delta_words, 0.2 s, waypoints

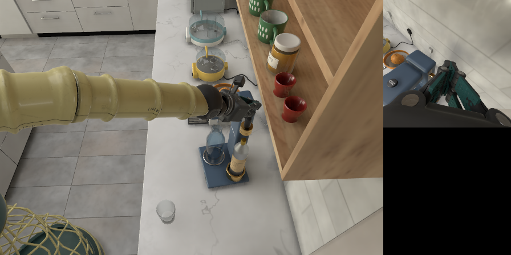R 181 634 545, 67 61 43, 54 0 -84, 0. Camera 1082, -1 80 60, 100 1 0

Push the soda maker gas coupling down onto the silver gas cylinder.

R down 12 near 2
